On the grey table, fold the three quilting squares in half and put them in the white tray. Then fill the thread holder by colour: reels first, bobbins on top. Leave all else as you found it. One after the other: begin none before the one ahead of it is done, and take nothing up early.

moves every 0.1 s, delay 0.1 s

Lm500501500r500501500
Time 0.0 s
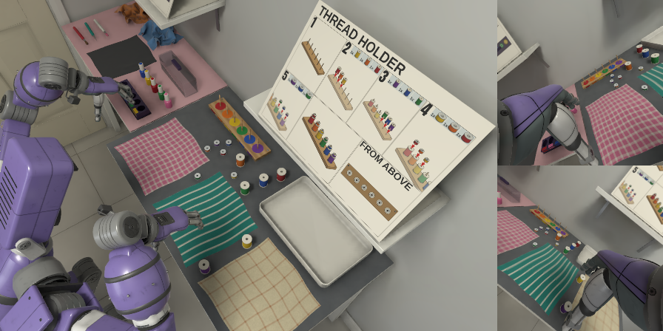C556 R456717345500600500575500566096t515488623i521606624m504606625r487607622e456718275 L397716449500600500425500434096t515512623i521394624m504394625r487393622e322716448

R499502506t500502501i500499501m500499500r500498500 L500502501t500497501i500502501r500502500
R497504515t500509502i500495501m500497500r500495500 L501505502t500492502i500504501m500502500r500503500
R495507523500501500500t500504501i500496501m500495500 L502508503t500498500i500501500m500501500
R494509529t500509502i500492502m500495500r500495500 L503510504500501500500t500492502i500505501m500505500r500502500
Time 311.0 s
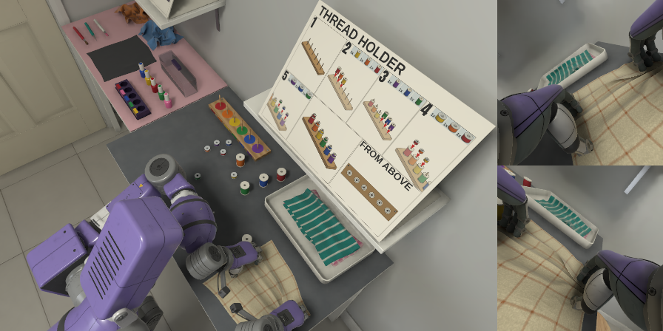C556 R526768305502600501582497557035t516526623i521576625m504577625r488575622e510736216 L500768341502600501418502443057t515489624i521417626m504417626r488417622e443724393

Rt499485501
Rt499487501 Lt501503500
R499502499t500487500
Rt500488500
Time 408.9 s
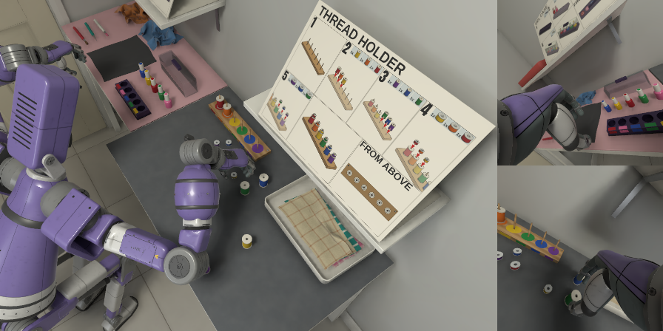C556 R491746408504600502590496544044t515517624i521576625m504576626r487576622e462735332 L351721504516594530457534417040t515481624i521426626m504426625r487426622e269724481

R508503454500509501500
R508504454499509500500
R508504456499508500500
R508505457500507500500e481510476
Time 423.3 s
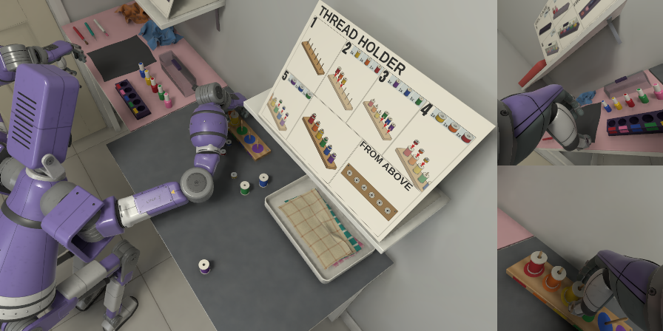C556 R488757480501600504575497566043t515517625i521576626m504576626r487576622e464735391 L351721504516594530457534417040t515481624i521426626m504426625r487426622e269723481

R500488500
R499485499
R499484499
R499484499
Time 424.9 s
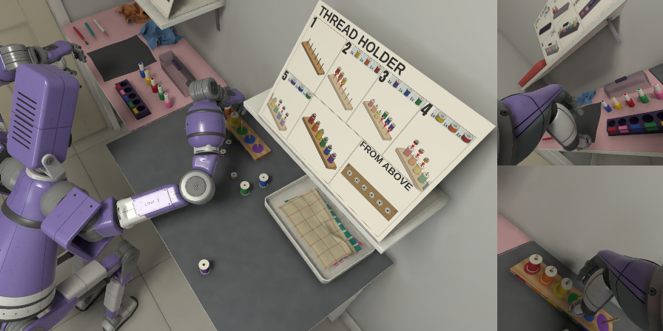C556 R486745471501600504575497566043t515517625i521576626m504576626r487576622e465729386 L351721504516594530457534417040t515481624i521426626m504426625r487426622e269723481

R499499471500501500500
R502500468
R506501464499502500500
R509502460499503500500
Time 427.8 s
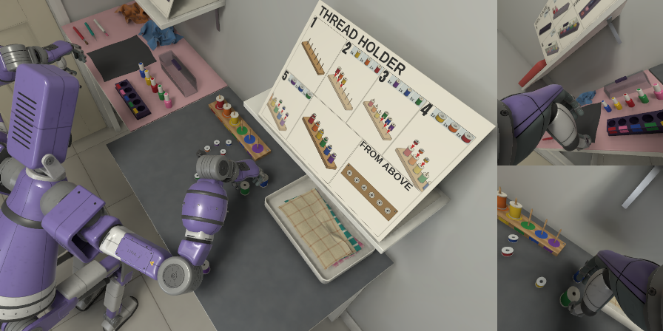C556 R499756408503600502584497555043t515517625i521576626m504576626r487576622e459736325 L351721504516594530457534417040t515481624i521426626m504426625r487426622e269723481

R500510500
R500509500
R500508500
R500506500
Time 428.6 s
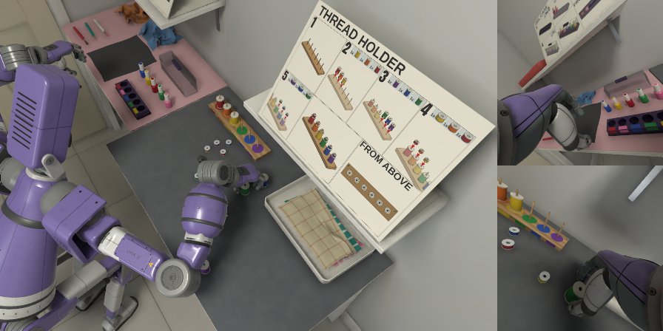C556 R499762408503600502584497555043t515517625i521576626m504576626r487576622e458737323 L351721504516594530457534417040t515481624i521426626m504426625r487426622e269723481

Rt500506500i500493500m500494500r500494500
Rt500506500m500494500
Rt500505500i500493500m500494500r500494500
Rt500505500i500493500m500494500r500494500
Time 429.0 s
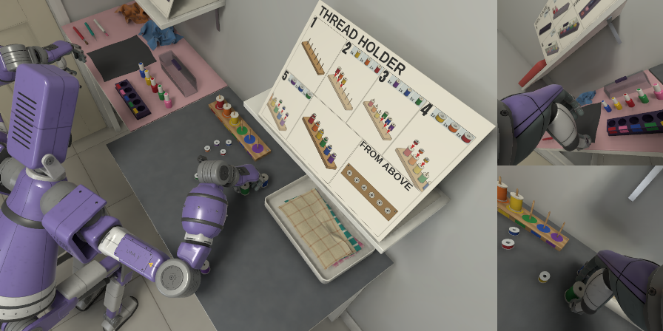C556 R499762408503600502584497555033t515522625i521570626m504570626r487571622e458737323 L351721504516594530457534417040t515481624i521426626m504426625r487426622e269723481

Rt500505500i500493500m500494500r500494500
Rt500501499i500498499m500494499r500494500
Rm500494499r500494500
Rm500494499r500494500
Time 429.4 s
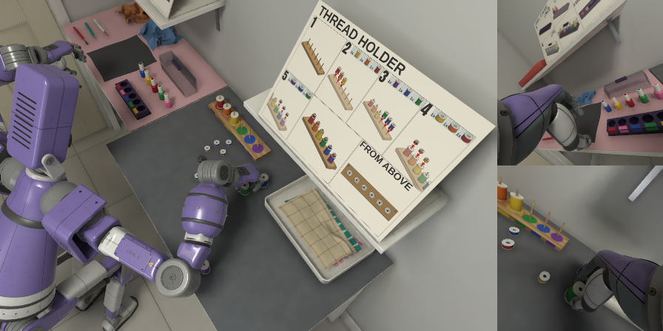C556 R499762408503600502584497555024t515525625i521565626m504563626r487564622e458737323 L351721504516594530457534417040t515481624i521426626m504426625r487426622e269723481

Rt500505500i500497500m500501500r500495500
Rt500511498i500494499m500501499
Rt501515497i499492498m500499499
Rm500497499
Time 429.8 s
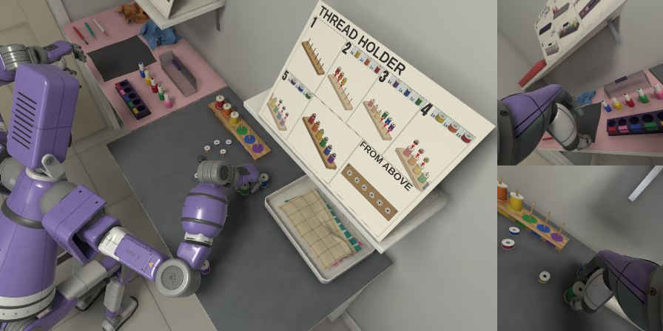C556 R499762408503600502584497555023t515525625i522564626m504562625r487557622e458737323 L351721504516594530457534417040t515481624i521426626m504426625r487426622e269723481

Ri499491498m500496499
hold
Ri500491497
hold
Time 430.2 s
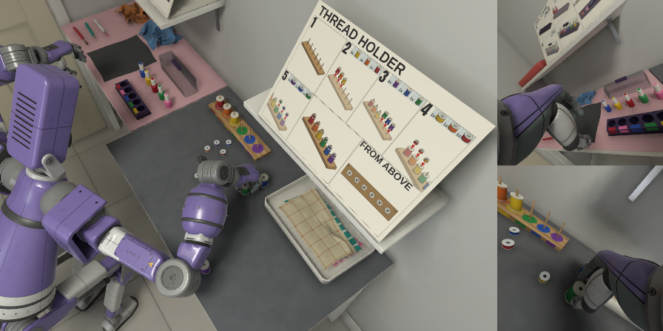C556 R499762408503600502584497555021t514526624i521564626m504562625r487557622e458737323 L351721504516594530457534417040t515481624i521426626m504426625r487426622e269723481

hold
R500498500
R500495500
R500492500
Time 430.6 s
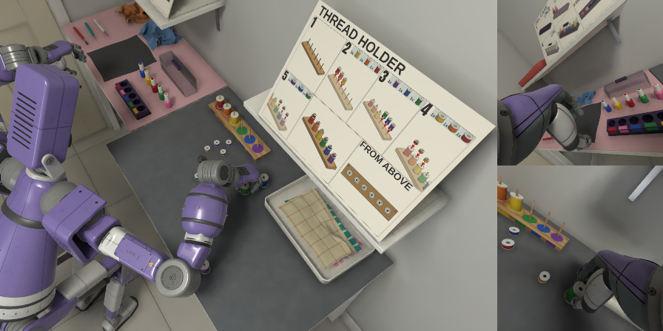C556 R499762408503600502584497555021t514526624i521564625m504561625r487557622e458737323 L351721504516594530457534417040t515481624i521426626m504426625r487426622e269723481

R500490501
R499487502
R499484503
R498481505
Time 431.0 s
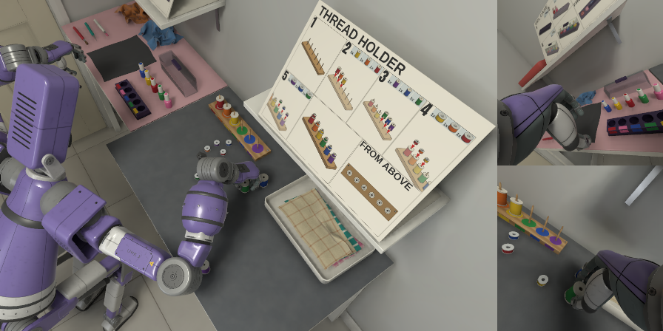C556 R499758408503600502584497555021t514526624i521564625m504561625r487557622e459736325 L351721504516594530457534417040t515481624i521426626m504426625r487426622e269723481

R496480507
R495481509
R495482512
R495485517
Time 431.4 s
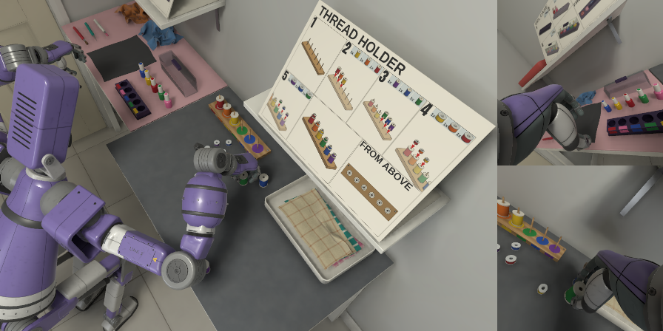C556 R497750411503600502584497555021t514526624i521564625m504561625r487557622e461736330 L351721504516594530457534417040t515481624i521426626m504426625r487426622e269723481

R495487524e511495525
R494488533e512493533
R494489540e512491540
R495491546499499499500
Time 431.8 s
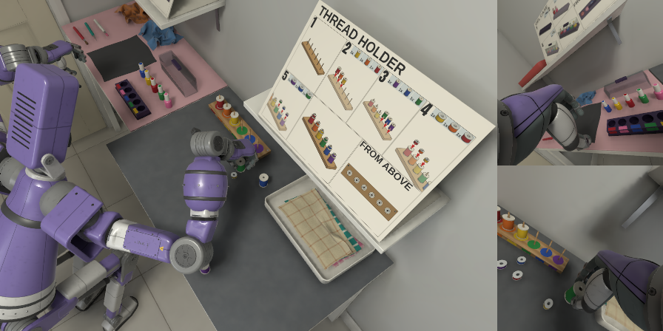C556 R495744421503600502584497555021t514526624i521564625m504561625r487557622e466734341 L351721504516594531457534417040t515481624i521426626m504426625r487426622e269723480

R495491549500499499500
R496494547
R498496543500499500500t503512498
R500498541
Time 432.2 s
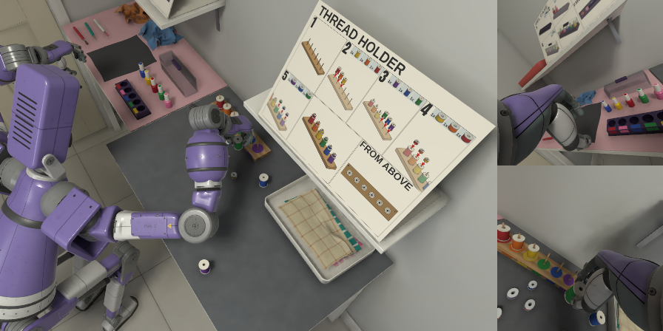C556 R493740440503600502583497555021t514526624i521564625m504561625r487557622e469731360 L351721504516594531457534417040t515481624i521426626m504426625r487426622e269723481

R502500539
R503500537501499499500
R504500536
R504500530
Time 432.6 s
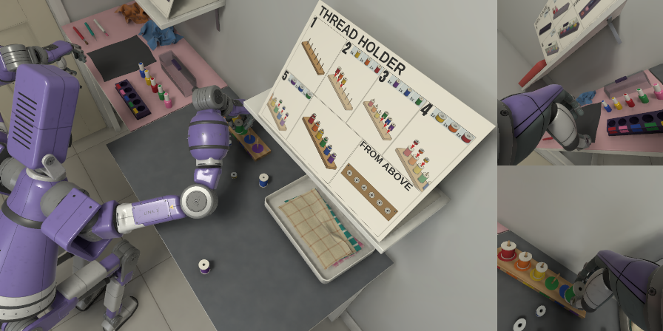C556 R493740457503600501582497557021t515526625i521564625m504561625r487557622e467728376 L351721504516594531457534417040t515481624i521426626m504426625r487426622e269723481

R504501524
R503502517
R502502513500499500500
R502502508
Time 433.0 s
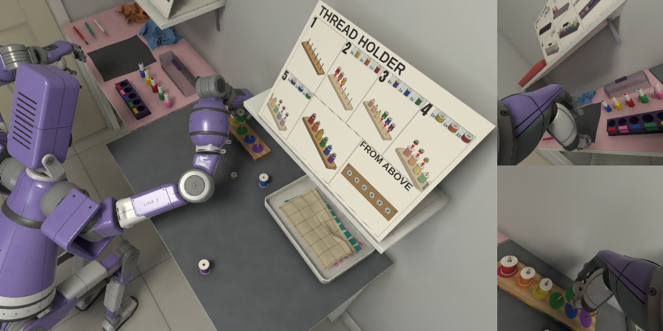C556 R495740468503600502582497557021t515526625i521564625m504561625r487557622e465727386 L351721504516594531457534417040t515481624i521426626m504426625r487426622e269723481

R501502505
hold
R500501501
hold
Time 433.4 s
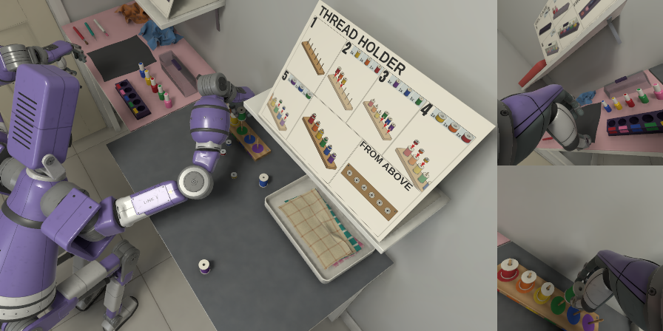C556 R495741470503600502582497558021t515526625i521564625m504561625r487557622e464727388 L351721504516594530457534417040t515481624i521426626m504426625r487426622e269723481

hold
Rt501512496i499490497m500498499
R500501500500500501500
R501502500
R501503500
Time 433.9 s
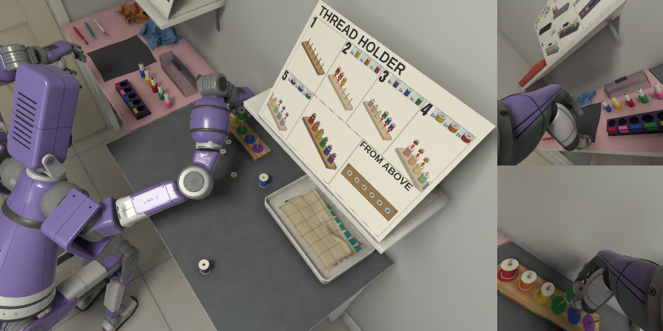C556 R495741471502600502582497558021t515526624i521564625m504561625r487557622e464727388 L351721504516594530457534417040t515481624i521426626m504426625r487426622e269723481

R500503500
R500503500
R500504500
R500504500
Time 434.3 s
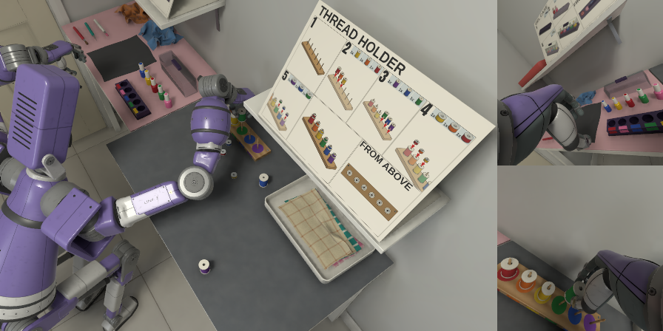C556 R495743471502600502582497558021t515526624i521564625m504561625r487557622e464728388 L351721504516594530457534417040t515481624i521426626m504426625r487426622e269723481

R500505500
R500505500
R500506499
R500505499
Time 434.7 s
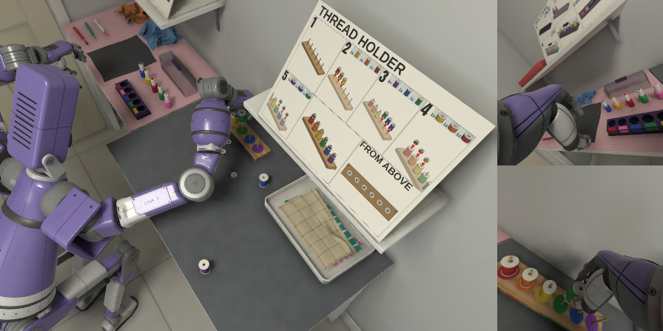C556 R495745471502600502582497558021t515526624i521564625m504561625r487557622e465729388 L351721504516594530457534417040t515481624i521426626m504426625r487426622e269723481

R500505500
R500504500
hold
hold
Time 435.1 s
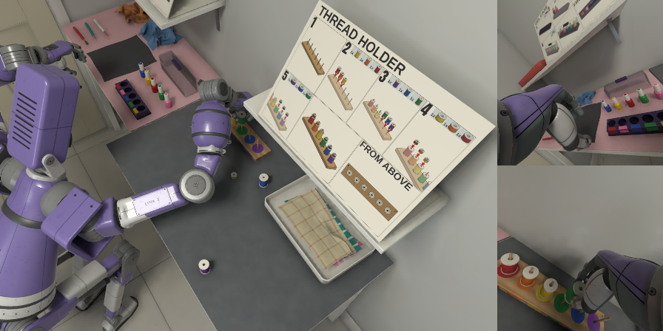C556 R495747470502600502582497558021t515526624i521564625m504561625r487557622e465730387 L351721504516594530457534417040t515481624i521426626m504426625r487426622e269723481

hold
R500503500t501511498
R500506500
R500508500
R500508500
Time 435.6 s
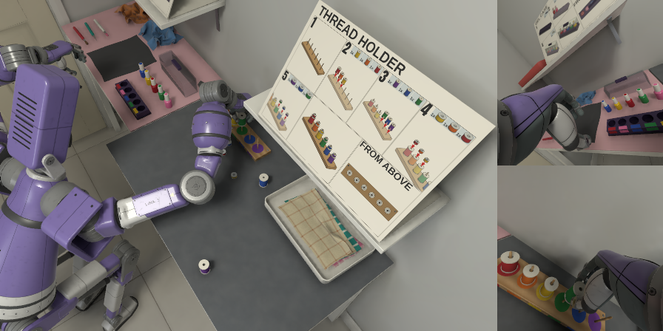C556 R495748470502600502582497558021t514526624i521563625m504561625r487557622e465731387 L351721504516594530457534417040t515481624i521426626m504426625r487426622e269723481

R500510500
R500511500
R500511500
R500510500
